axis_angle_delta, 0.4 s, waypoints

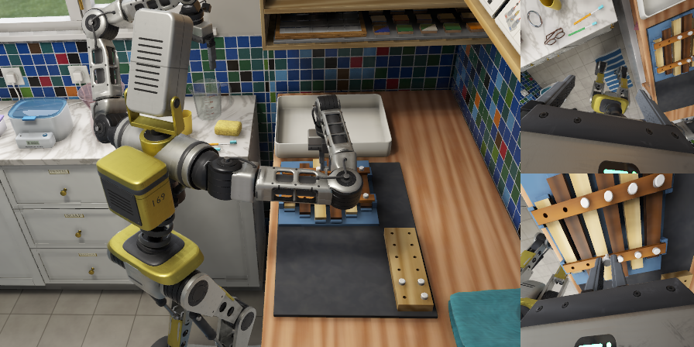R 415 -292 140, 0 0 -100, 57 -82 0, 14. L 322 111 427, 0 0 -100, 0 -100 0, 110. Base. Camera -727 -1005 1132, 61 52 -60, 62 -78 -6

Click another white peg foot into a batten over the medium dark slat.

right position: 3.7 10.1 -1.8; rotation: 0.56 -0.83 0.02 0.2; gripper: 0.0
left position: 0.0 0.0 0.0
base: 0.0 0.0 0.0
